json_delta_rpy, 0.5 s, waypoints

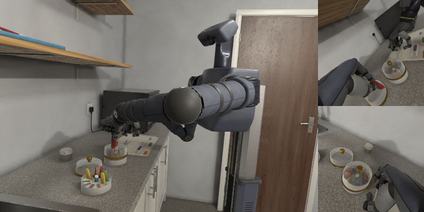R 445 -235 125, 9 29 -95, 96 -29 0, 15, tips 17 26 106, 17 68 108, 6 44 74, -10 40 66, -21 39 60. L 527 -27 190, 7 -36 -93, -40 84 -36, 0, tips 15 -38 125, 16 -53 126, 6 -44 65, -10 -41 58, -22 -41 53. Base. Camera 491 898 463, -17 -98 -13, -98 17 5

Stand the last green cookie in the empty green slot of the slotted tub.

{"right": {"position": {"x": -54.5, "y": -105.9, "z": -20.7}, "rotation": {"roll": -9.6, "pitch": -0.4, "yaw": -26.9}, "thumb": {"thumb_x": -0.5, "thumb_y": 0.0, "thumb_z": 0.6}, "index": {"index_x": -0.1, "index_y": -0.4, "index_z": 0.0}, "ring": {"ring_x": 0.0, "ring_y": 0.0, "ring_z": -0.3}, "little": {"little_x": -0.3, "little_y": 0.0, "little_z": -0.4}}, "left": {"position": {"x": 50.4, "y": 93.1, "z": -17.0}, "rotation": {"roll": 12.1, "pitch": 3.8, "yaw": 32.8}, "thumb": {"thumb_x": 1.2, "thumb_y": -8.8, "thumb_z": -3.1}, "index": {"index_x": 1.2, "index_y": 8.7, "index_z": -3.0}, "middle": {"middle_x": 0.0, "middle_y": 0.0, "middle_z": 0.1}, "ring": {"ring_x": 0.0, "ring_y": -0.1, "ring_z": -0.1}, "little": {"little_x": 0.5, "little_y": 0.8, "little_z": 0.6}}}
